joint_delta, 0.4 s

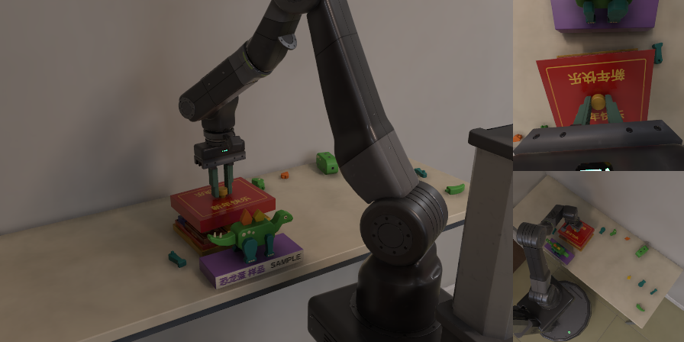R joints -29 34 91 0 55 21, 500 168 957, 1 0 -100, -13 99 0, 25. Torso joints 460. Base. Camera -535 548 1457, 84 -38 -38, -42 -91 -2

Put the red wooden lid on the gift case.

R496514504502481502490 B500500500
